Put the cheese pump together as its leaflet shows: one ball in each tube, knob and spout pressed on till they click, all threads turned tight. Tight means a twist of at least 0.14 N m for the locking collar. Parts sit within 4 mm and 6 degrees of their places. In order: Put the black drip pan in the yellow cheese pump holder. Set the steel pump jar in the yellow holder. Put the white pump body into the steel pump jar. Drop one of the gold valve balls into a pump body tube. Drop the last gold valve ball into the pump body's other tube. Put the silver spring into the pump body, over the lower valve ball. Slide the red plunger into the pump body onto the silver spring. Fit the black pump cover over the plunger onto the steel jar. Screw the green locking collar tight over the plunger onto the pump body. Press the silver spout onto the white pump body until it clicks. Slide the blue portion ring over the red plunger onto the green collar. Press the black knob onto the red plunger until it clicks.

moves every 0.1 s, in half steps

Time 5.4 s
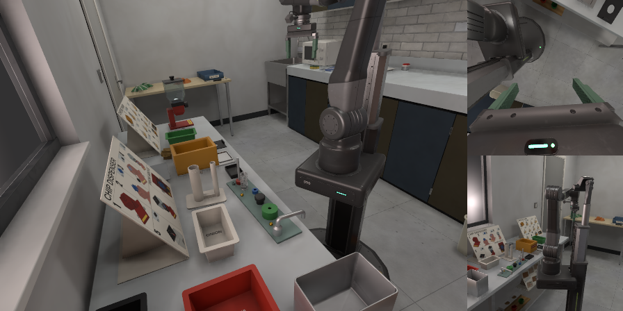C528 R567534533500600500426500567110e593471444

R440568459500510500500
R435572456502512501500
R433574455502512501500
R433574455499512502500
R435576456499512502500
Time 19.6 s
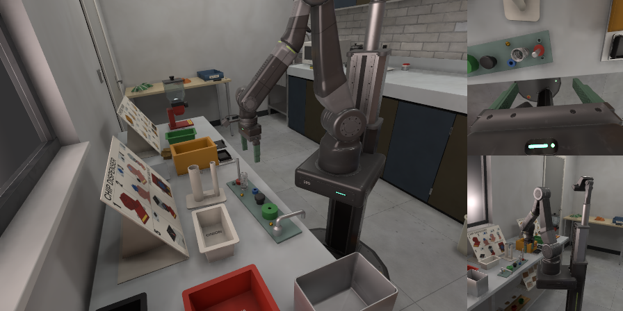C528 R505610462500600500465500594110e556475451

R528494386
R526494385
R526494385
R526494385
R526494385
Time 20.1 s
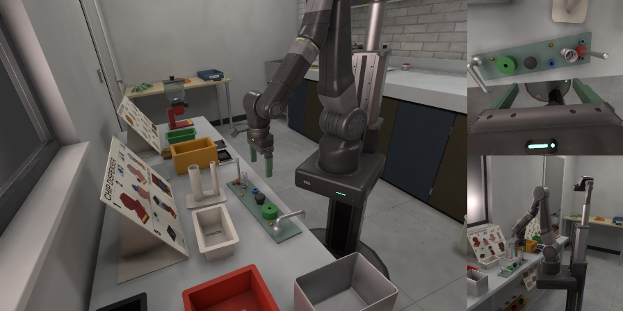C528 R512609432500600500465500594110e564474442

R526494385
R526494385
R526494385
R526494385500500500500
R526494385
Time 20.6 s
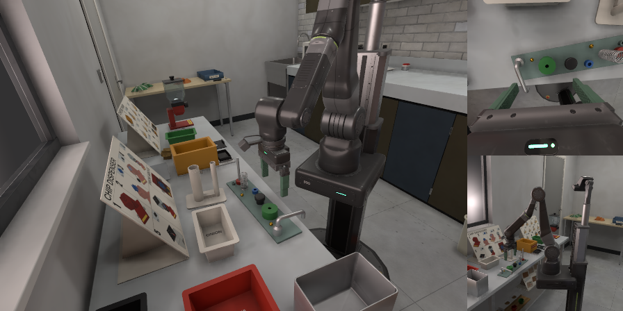C528 R519607403500600500465500594110e567475432

R526494385
R526494385
R526494385
R526494385
R526494385
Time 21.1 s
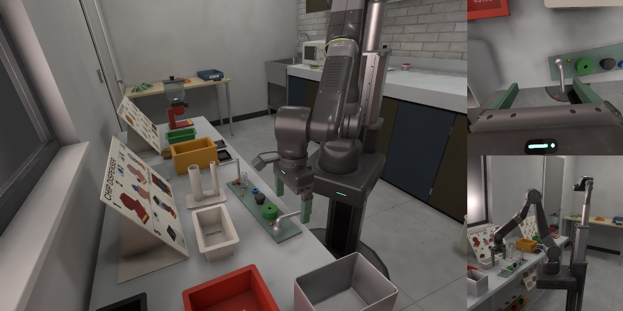C528 R526606376500600501465499594110e569479419

R526494385
R527494388
R527494388
R526492390
R526494390
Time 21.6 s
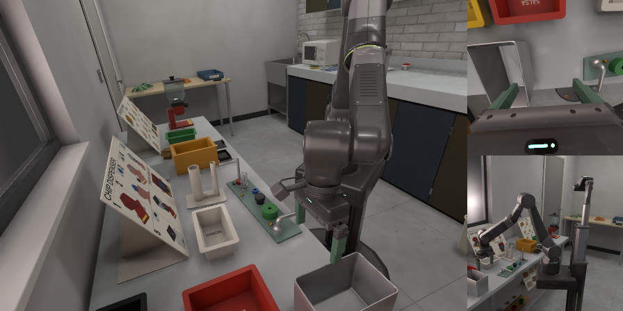C528 R534604343500600501465499594110e570486403

R524496398
R522500411
R516508436
R509514464
R504510487
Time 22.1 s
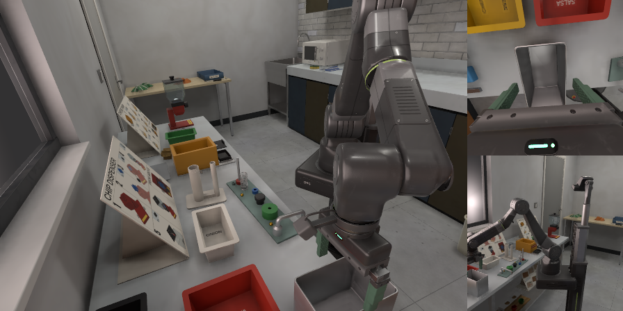C528 R539606322500600501465499594110e572494390

hold
hold
hold
hold
hold
R497496505
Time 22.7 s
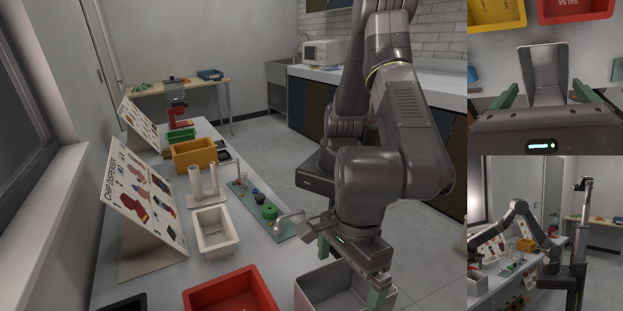C528 R539606322500600500465500594110e572494390

hold
hold
hold
R503508504
R504520504
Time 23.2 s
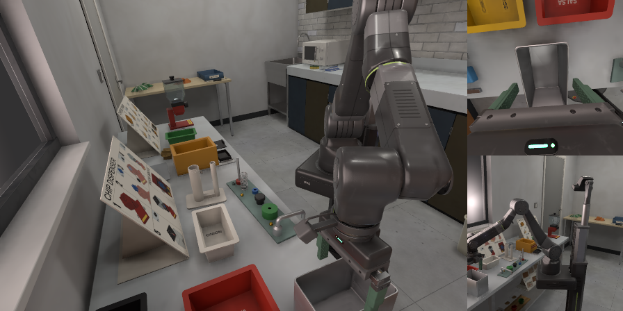C528 R539607322500600500465500594110e572494390

R504532504500498500500
R503536504
R501532503
R499522502
hold
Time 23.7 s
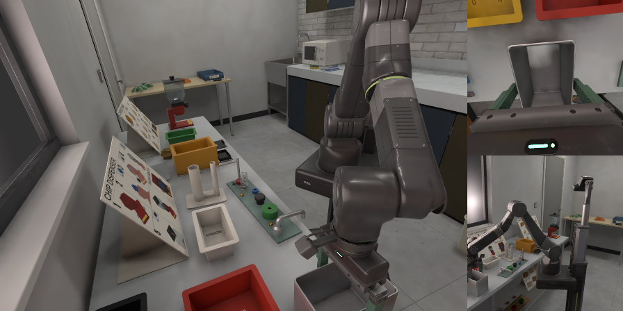C528 R539615322500600500465500594110e571497386

R501502503
hold
hold
R499498502500500500460
R499498502500500500460
R499498502500500500460
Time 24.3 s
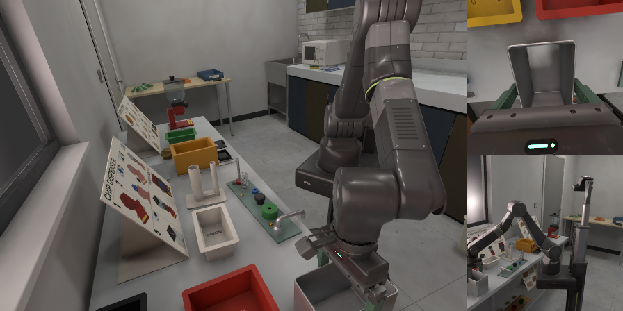C528 R539615322500600500465500594100e571497386

R501498503499500502460
R501498503499500502490
R501498503500500500490
R499496502500500500490
R499480502
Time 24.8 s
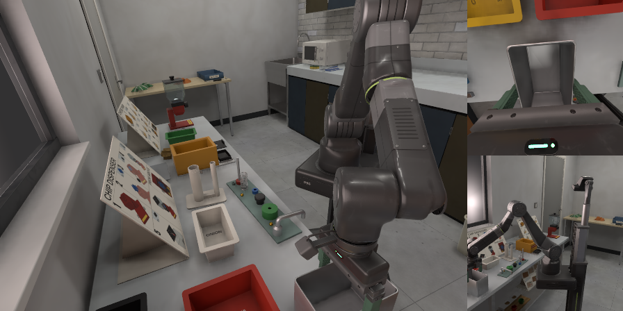C528 R539615322500600500465500594100e571497386

R499460502
R501430503
R501406503
R500392504
R497388505
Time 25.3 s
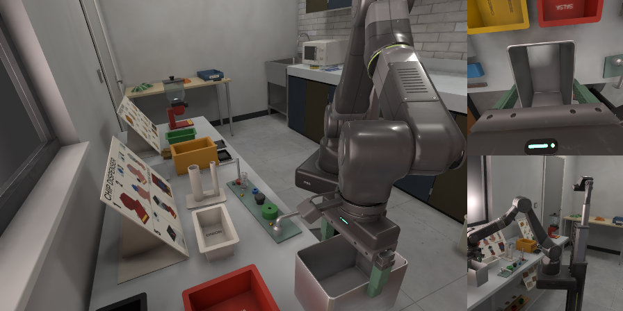C528 R540594322500600501465499594100e573490394

R493388514
R487396527
R471422553
R458450580
R450476596
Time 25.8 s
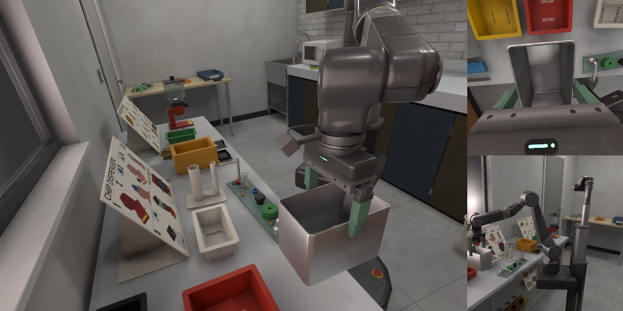C528 R532574335500600500464500593100e574482409

R448490599
R448496599
R448496599
R448496599
R448496599
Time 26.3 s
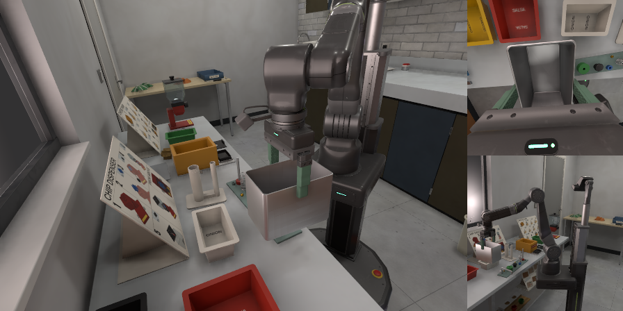C528 R518574361500600500464500593100e572476425

R448496599
R448496599
R448496599
R448498599
R448496599
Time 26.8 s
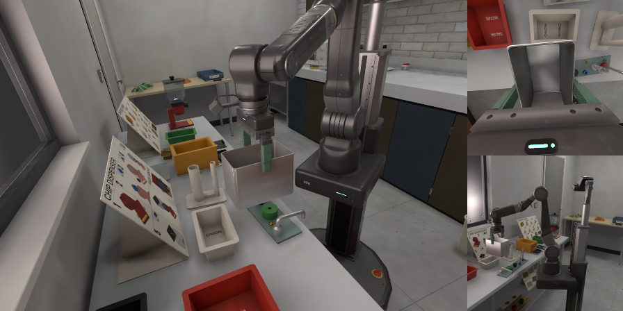C528 R504574387500600500464500593100e571474436

R448496599
R449496598
R449496598
R448496599
R446498598
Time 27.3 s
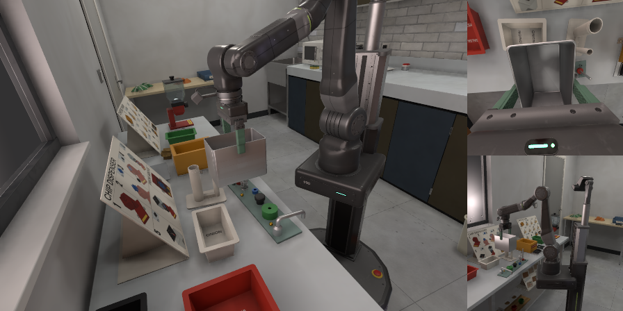C528 R491573410500600500464500593100e568473442

R447498597
R447496597
R448496599
R448498599
R447496597
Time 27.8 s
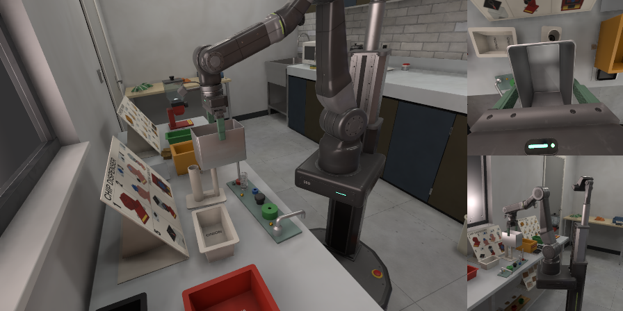C528 R475574439500600500464500593100e560475446

R447496597
R447496597
R446496598
R448496599
R449498598
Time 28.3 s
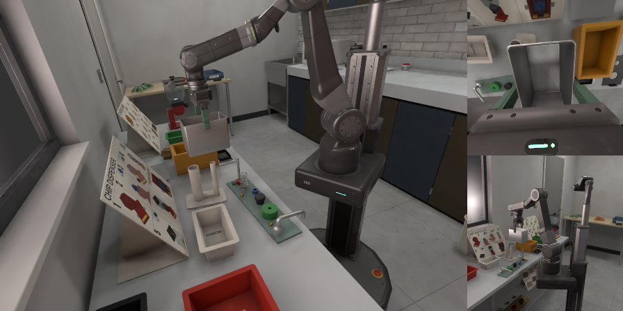C528 R461573465500600500464500593100e547478452

R450498596
R450496596
R449496598
R449496598
R449498598
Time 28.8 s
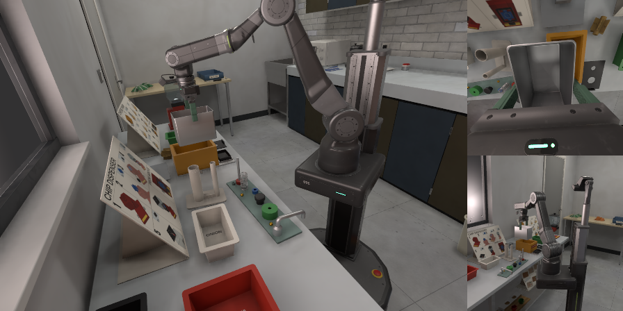C528 R447573491500600500464500593100e532486462

R452504592
R462528577
R472548555
R488548530
R496534509
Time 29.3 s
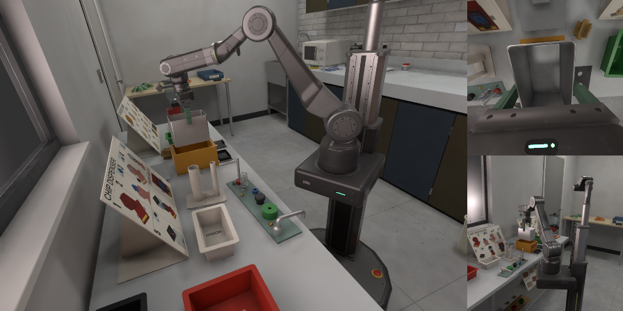C528 R438583506500600500465500594100e520496471

R503516499
hold
hold
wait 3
R504496497
R506496496
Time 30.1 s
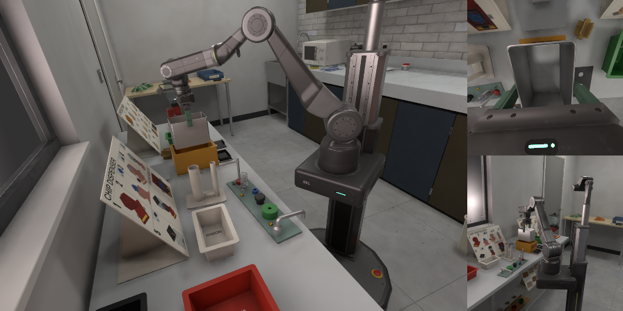C528 R438585506500600500465500594100e519496471

hold
hold
hold
R502508501
R502520501
R503530499
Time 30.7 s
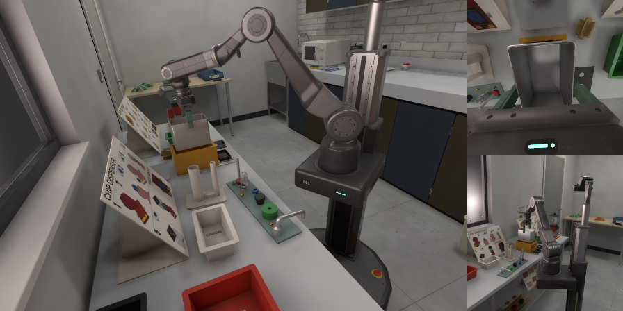C528 R439587506500600500465500594100e519497471

R503534499
R503548499
R503560499
R503564499
R503562499
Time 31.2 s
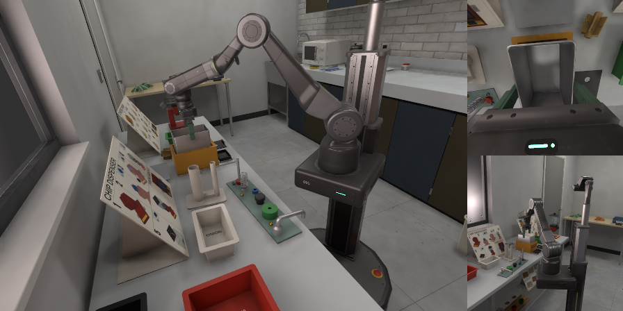C528 R439602506500600500465500594100e514501472

R503546499
R503530499
R503512499
R503506499500500500510
hold
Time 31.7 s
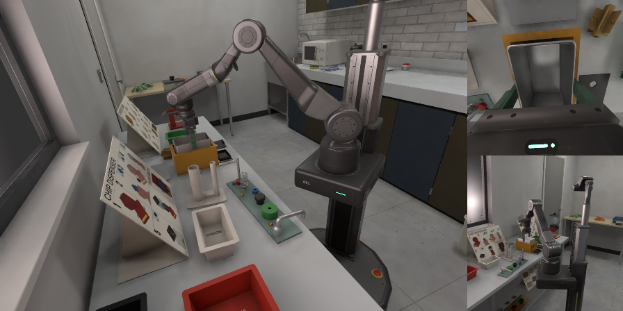C528 R439610506500600500465500594100e511504472

hold
hold
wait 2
R502482501
R503460499
R502432496
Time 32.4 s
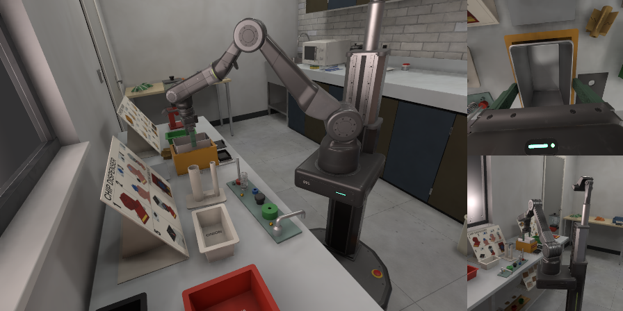C528 R439608506500600500465500594110e513502472

R504418487500500500460
R511428456500502500460
R516452423500504500460
R519480400500506500500
R520502394500506500469
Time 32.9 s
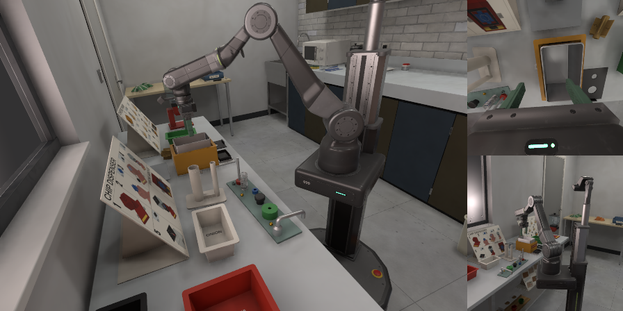C528 R441592492500600500467500594072e521494464

R520514392498506499500
R520514392498506499500
R520512392500506500500
R520514392500506500500
R520514392498506499500
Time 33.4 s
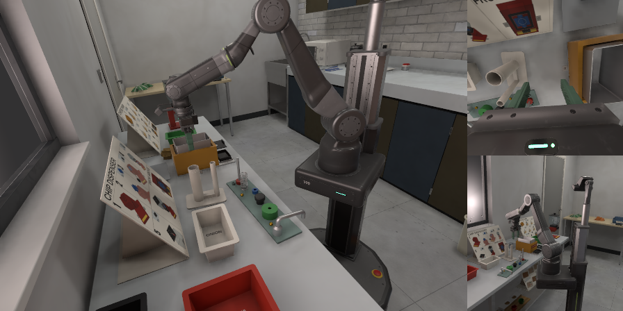C528 R446596463500600501473500596062e526490451

R520512394498506499500
R521512399500506500500
R518510411499504502500
R515508434499504502500
R510504458
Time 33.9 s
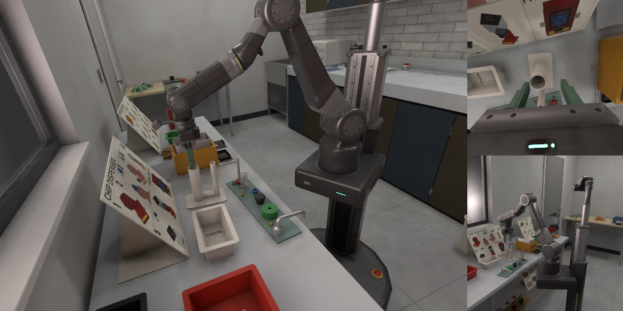C528 R451599438500600500477499597062e528489440

R505502480
R505500494498500499500
R504498500
hold
hold
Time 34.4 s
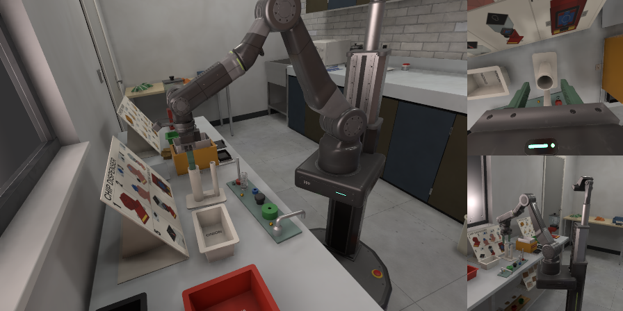C528 R451600436500600500478500598062e528489439

hold
R503514499
R504532500
R504548500
R502554501
R502548501
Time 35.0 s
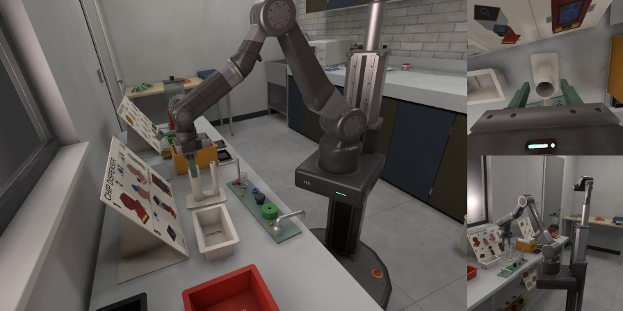C528 R451609436500600500478500598062e524493438

R504534500
R504516500
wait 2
R503498499500500500460
R503498499500500500460
R503498499500500500460
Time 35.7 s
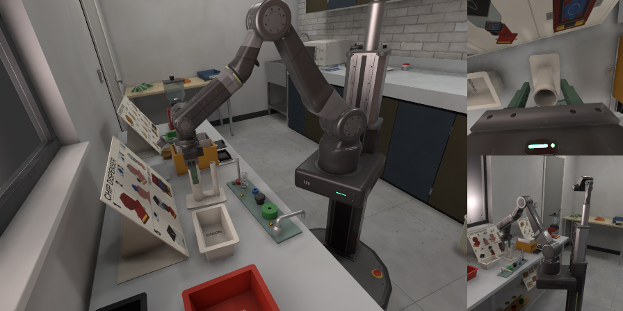C528 R452614436500600500478500598062e522495438

R502498501
hold
R502498501500500500460
R503498499500500500490
R503498499499500502490
R503496499500500500490
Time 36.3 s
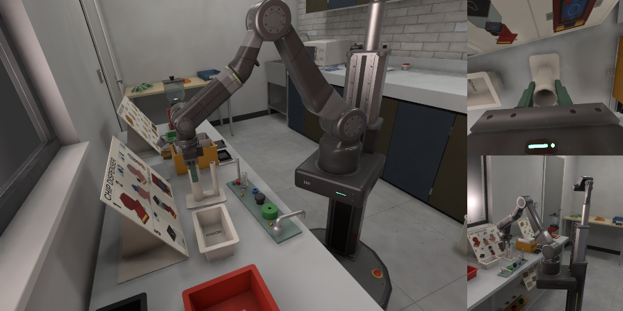C528 R452614436500600500478500598038e522495438

R502480501
R502458501
R504430502
R504408502
R502392505
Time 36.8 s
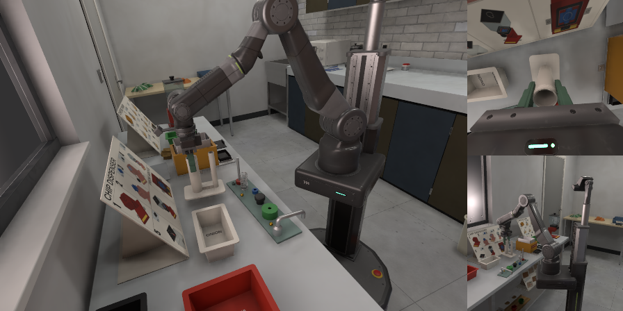C528 R452601436500600500478500598038e528490439

R498390513
R493402537500498500500
R486422564500496500500
R478450589500494500500
R475474604500494500500
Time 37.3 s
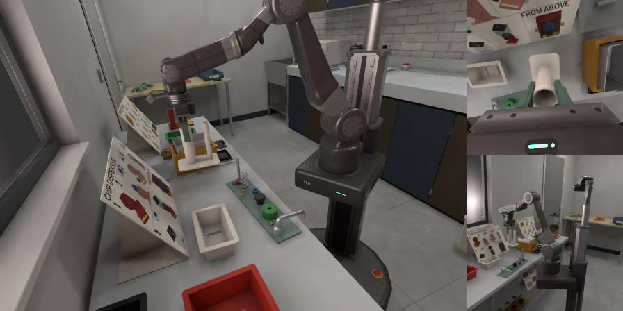C528 R448579449500600500475501597038e534485446

R473486607502494501500
R475486608502494501500
R475484608500494500500
R475486608500494500500
R473486607502494501500
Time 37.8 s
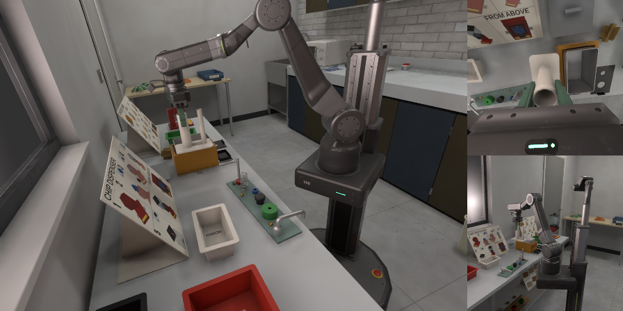C528 R440576478500600499470501595038e526490458

R474486606502494501500
R477488600500496500500
R480492590500496500500
R486500564
R493506537502498501500
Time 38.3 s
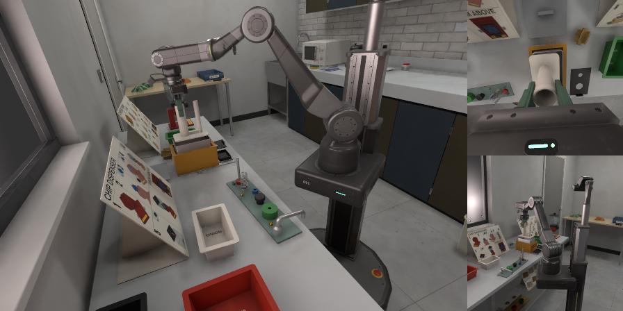C528 R433574502501600499466501594038e518497469

R497506514
hold
hold
hold
R503508499
R504520497
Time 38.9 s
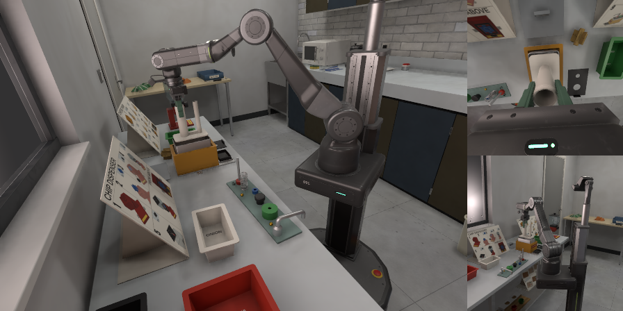C528 R433576504500600500465500594038e517498470

R504528497
R501530498
R503542499
R503556499
R503568499
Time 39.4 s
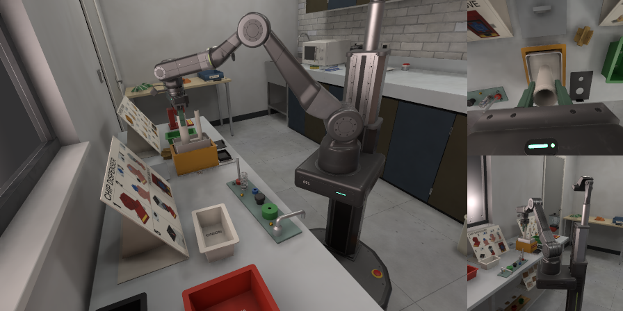C528 R433587504500600500465500594038e515500470

R502574501
R503572499
R504566500
R503548499
R503532499
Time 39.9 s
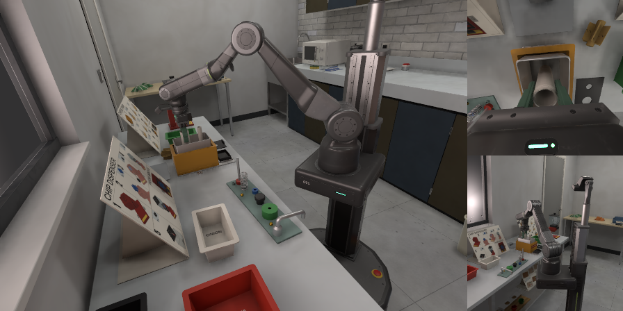C528 R433606504500600500465500594038e510505471

R503516499
R503506499500500500514
hold
hold
hold
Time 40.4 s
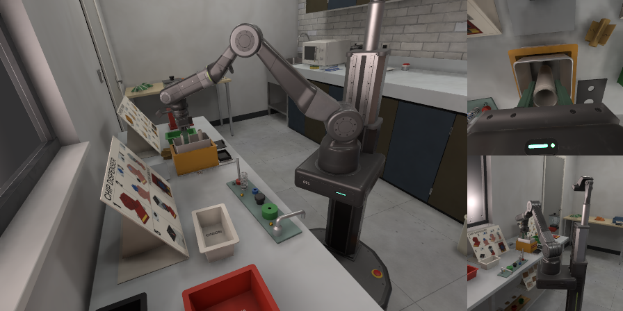C528 R433608504500600500465500594038e509506471

hold
hold
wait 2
R502484501
R502464501
R503436499
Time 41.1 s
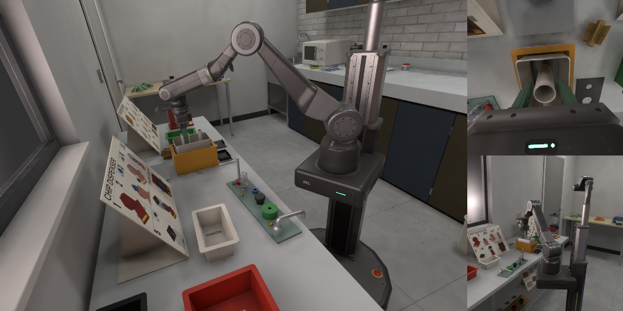C528 R433603504500600500465500594052e510505471

R508422493500500500471
R529436470
R551462443
R565490423
R567508419
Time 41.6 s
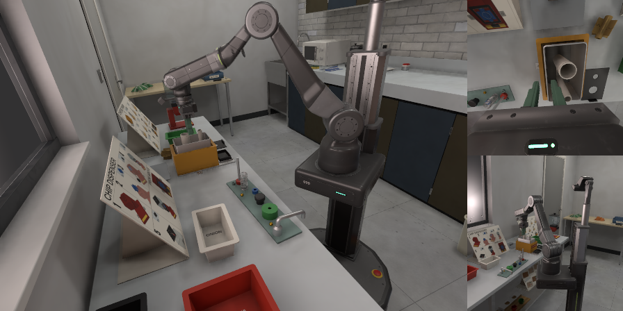C528 R443593491500600500465500594023e521494465

R569518420
R569518420
R571516419
R571516419
R569518420
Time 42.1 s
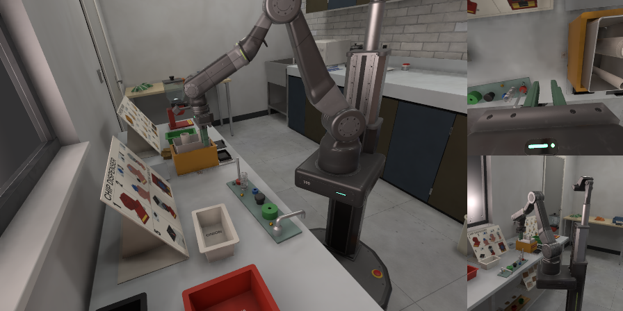C528 R462598470500600500465500594023e534485455

R569518420
R569516420
R570516419
R570518419
R569520420
